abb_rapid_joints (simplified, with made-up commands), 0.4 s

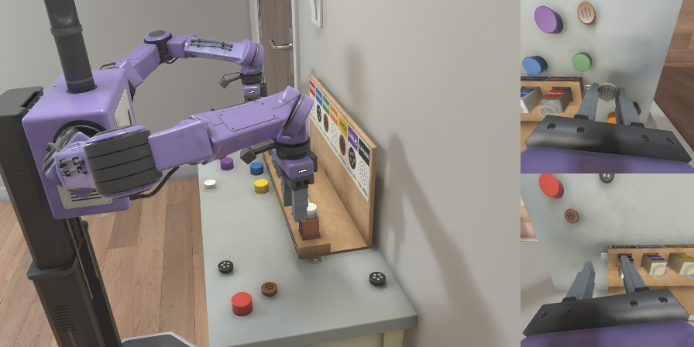R joints 133 58 51 106 -39 -100 60, 484 -288 141, 0 1 -100, -18 98 1, 47. L joints 116 68 67 110 -47 -106 64, 474 314 104, 0 0 -100, 16 99 0, 32. Torso joints 762. Base. Camera 341 -1088 660, 9 88 -47, 99 -13 -7
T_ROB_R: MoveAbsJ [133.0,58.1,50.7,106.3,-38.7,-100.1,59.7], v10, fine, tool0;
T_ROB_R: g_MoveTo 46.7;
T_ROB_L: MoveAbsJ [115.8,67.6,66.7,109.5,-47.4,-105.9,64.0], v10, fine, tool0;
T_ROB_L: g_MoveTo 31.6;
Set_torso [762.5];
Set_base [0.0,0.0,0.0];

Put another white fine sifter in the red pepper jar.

T_ROB_R: MoveAbsJ [137.0,79.5,42.6,118.2,-50.8,-103.6,56.9], v300, fine, tool0;
T_ROB_L: MoveAbsJ [118.5,51.1,67.7,101.2,-39.7,-105.4,70.2], v300, fine, tool0;
T_ROB_L: g_MoveTo 0.0;
